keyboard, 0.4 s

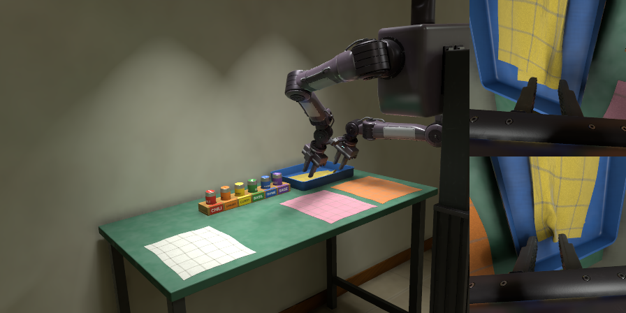R 451 525 1938, -26 88 39, -49 -47 74, 30. L 292 524 1835, -26 88 39, 49 47 -74, 30. Base. Camera 1412, -1 23 97, 100 6 0

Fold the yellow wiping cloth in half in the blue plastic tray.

R> d21 r44 s11 k5 l3 z22 L> d3 r44 s23 k5 l3 z22
